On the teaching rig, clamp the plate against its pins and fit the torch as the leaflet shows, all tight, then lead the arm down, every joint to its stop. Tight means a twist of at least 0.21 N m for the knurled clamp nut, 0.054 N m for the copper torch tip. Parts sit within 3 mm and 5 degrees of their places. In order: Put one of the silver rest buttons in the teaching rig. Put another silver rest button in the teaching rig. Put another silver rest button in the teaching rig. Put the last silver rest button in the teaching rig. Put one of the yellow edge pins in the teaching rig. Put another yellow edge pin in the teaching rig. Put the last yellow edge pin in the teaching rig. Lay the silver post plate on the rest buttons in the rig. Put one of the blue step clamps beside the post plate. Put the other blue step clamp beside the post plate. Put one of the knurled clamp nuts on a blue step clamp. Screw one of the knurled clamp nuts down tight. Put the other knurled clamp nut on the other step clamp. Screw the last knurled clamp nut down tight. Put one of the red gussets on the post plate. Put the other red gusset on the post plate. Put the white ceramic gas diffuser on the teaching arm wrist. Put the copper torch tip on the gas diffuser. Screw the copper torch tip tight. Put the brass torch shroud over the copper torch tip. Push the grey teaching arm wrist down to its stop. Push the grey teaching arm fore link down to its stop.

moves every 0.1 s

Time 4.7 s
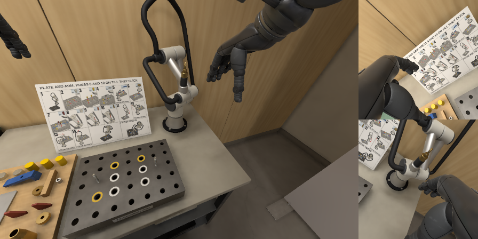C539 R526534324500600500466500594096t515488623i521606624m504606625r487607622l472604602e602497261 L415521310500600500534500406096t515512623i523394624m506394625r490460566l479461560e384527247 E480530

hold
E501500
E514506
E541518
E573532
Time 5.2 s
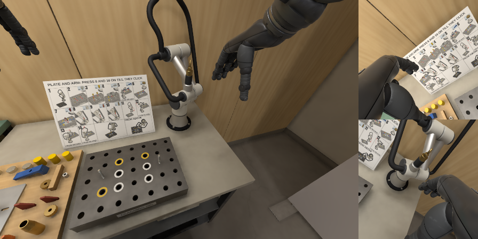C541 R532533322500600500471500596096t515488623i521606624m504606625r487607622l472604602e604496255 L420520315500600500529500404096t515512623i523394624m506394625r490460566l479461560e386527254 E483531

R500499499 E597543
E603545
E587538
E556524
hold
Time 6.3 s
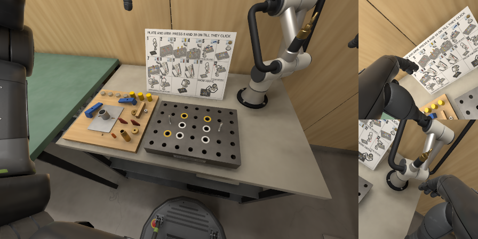C553 R576528296500600500521500598096t515488623i521606624m504606625r487607622l472604602e606490202 L474514343500600500479500402096t515512623i523395624m506394625r490460566l479461560e414521305 E512544

R512511490500502500500 L486511505500501500500t500492501i501511501m500508500e478503492
R521519484500503500500 L475519509500502500500t500488501i500514501m500512500e466506487
R527523481500503500500 L468525512500503500500t500488500i500512500m500512500e460509483
R531527479500504500500 L460534515500503500500t500489500i500511500m500512500e458519483
R533530478500505500500 L455539518500503500500t500488500i500511500m500512500e459528484
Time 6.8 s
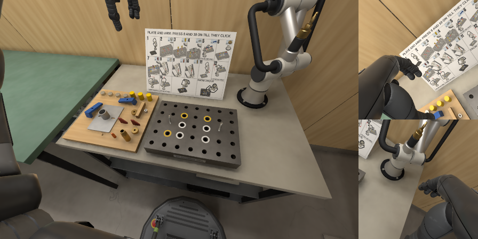C553 R588539287499600500526500596096t515488623i521606624m504606625r487607622l472604602e615502195 L459527349499600500475500403068t515496624i524414626m506411625r490460566l479461560e398525299 E512544

R534530477500505499500 L452541520500503499500t500486500i500512500m500512500e462532482
R533529477500504499500 L453540520500503499500t500488500i500512500m500512500e467528481
R528525481500504499500 L460534516500503500500t500489500i500505500m500512500
R523520485e514548495 L467527513t500492500i500505500m500505500
R519518486499503499500e504530489 L472524511500502500500t500498500m500504500
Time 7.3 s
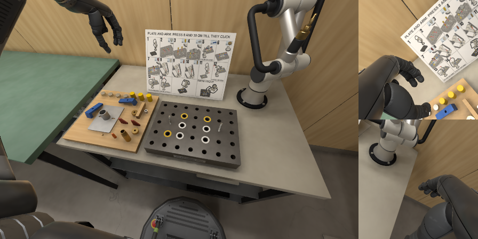C553 R602552279499600501532499595096t515488623i521606624m504606625r487607622l472604602e626530188 L440544358500600500471500404038t515480624i524426626m506427625r490460566l479461560e383538291 E512544

R520518486499503499500e493507475 L468527513500502500500t500501500i500501500m501500500
R524520483499503499500 L460533516500503500500t500497499i500503499m500504499r500500499l500500499
R523519483500503500500 L453539518501503500500t500498500i500501500m500501500r499500500
R517515487500503500500 L452541519501504500500t500497500i500502500m500502500
R510509492 L452541520500504500500t500493499i499503499m500503499r500500498l500499498
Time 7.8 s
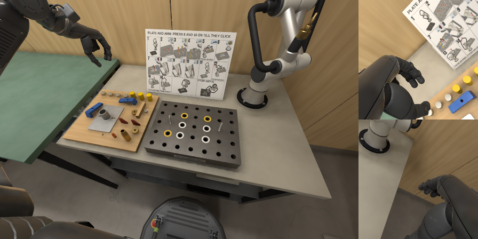C553 R613561272500600500537500593096t515488623i521606624m504606625r487607622l472604602e621529174 L418564367500600500465500406032t515477624i524430625m506429625r490460566l479461559e376546283 E512544

L453542522500503500500t500501500i500499500m500499500r501500500l500500501
L453542521500503500500t500502500m500499500l500500501
L452541520501503500500m500498501r500500501
L454543519501503500500
L461547517501503500500
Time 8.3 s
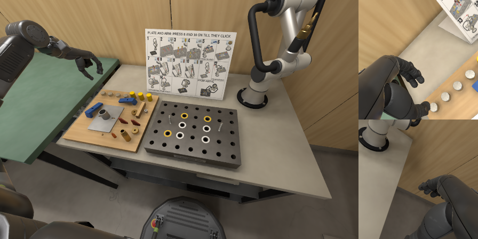C553 R613562271500600500537500593096t515488623i521606624m504606625r487607622l472604602e620528172 L394586378500600500460500408034t515478624i524429625m506429625r490460566l478461560e374553281 E512544

L472549512
R501500500 L485546506500501501500
L495536502
L499525500
L501514500
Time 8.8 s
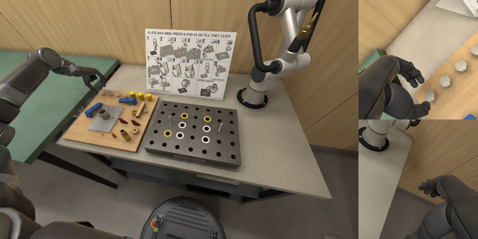C553 R613562271500600500537500593096t515488623i521606624m504606625r487607622l472604602e620528172 L388605380500600500459500409034t515478624i524429625m506429625r490460566l478461560e376559282 E512544

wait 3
L500499499
hold
R500499499
hold
hold
L500503499
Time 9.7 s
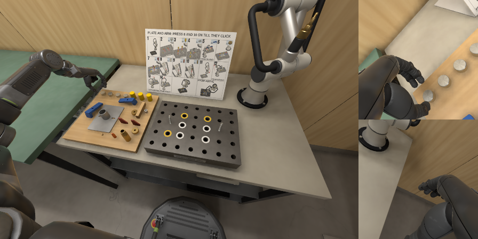C553 R613562271500600500537500593096t515488623i521606624m504606625r487607622l472604602e620528172 L388606380500600500459500409034t515478624i524429625m506429625r490460566l478461560e376560282 E512544

L500507499
L500513499e500502500
L500516499e500502500
L500514499
L501508500
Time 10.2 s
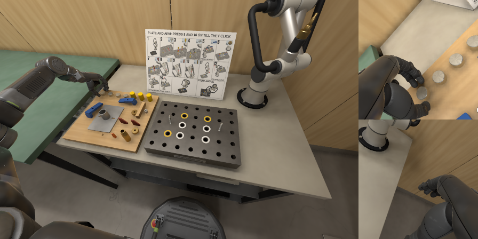C553 R613562271500600500537500593096t515488623i521606624m504606625r487607622l472604602e620528172 L388612380500600500459500409034t515478624i524429625m506429625r490460566l478461560e376561282 E512544

L501503500
hold
hold
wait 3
L500497500
hold
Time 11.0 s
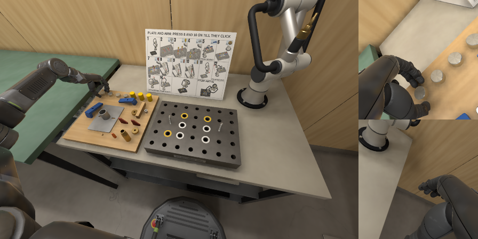C553 R613562271500600500537500593096t515488623i521606624m504606625r487607622l472604602e620528172 L389613380500600500459500409034t515478624i524429625m506429625r490460566l478461560e376561282 E512544

hold
hold
Lt500498500i500503500m500503500
Lt500495500i500505500m500505500
Li500505500m500505500
Lt500496500i500505500m500505500
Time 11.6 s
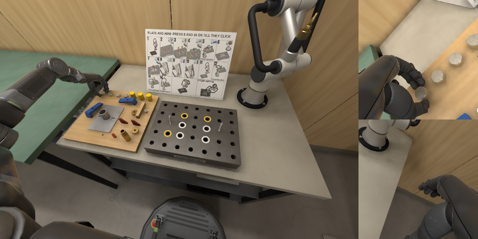C553 R613562271500600500537500593096t515488623i521606624m504606625r487607622l472604602e620528172 L388613380500600500459500409025t515473624i524434625m506433625r490460566l478461560e376561282 E512544

Lt500497500i500505500m500505500
Lt500497500i500505500m500505500
Lt500497500i500505500m500506500
Li500502499m500502499
Lt500491498i499504499m500504498r500500498l500500498
Lt501484495i499506497m500506496r500500497l501500497
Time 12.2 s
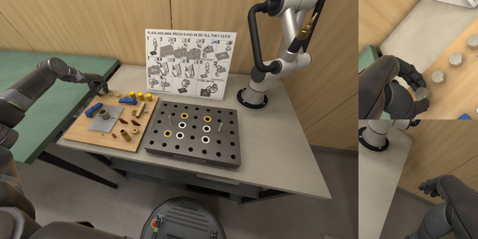C553 R613562271500600500537500593096t515488623i521606624m504606625r487607622l472604602e620528172 L388613380500600500459500409018t515472624i524438625m506438626r490460565l478461559e376561282 E512544

L500499499t501483495i499507498m500507497
L500495499t502482495i499509498m499509497r500500497l501499497
L500488499t501483495r500500497
L501477500t501484495i498509497m500510496l500500498
R501499499 L501466499m500510496r500500497l500500498
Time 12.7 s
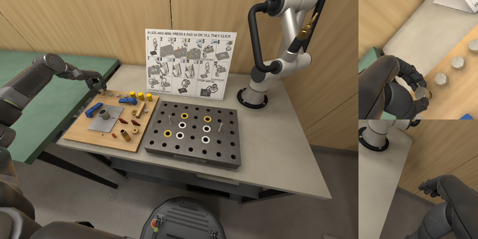C553 R613562271500600500537500593096t515488623i521606624m504606625r487607622l472604602e620528172 L389609380500600500459500409016t515470624i524439626m506438626r490460561l479460555e376560282 E512544

L503453498500501499500
L507445496r500499497l500499498
L522450489500503500500
L539463481500505501500
L553480474500506500500m500509496r499499498l500499498e491492488
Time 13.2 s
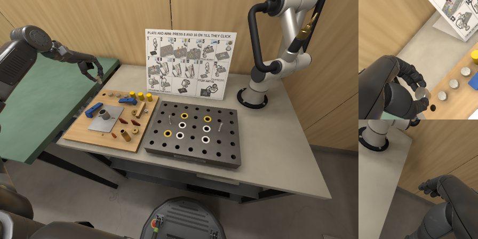C553 R613562271500600500537500593096t515488623i521606624m504606625r487607622l472604602e620528172 L400585375500600500454500411016t515470624i524439625m506438626r490459558l478459552e374554281 E512544

L558492472500506500500
L560498470499507499500
L560500471499507499500r500498499
L559500471500507500500
L560499471500507500500
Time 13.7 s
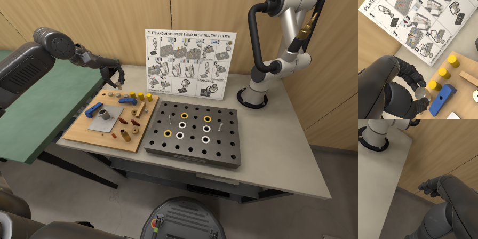C553 R613562271500600500537500593096t515488623i521606624m504606625r487607622l472604602e620528172 L429585360499600501444500417016t515470624i524439625m506438626r490457556l478458551e372553278 E512544

L561499470499507499500
L560499471499507499500e510500515
L560500471500507500500e513499518
L560499471500507500500
L559498471500507500500
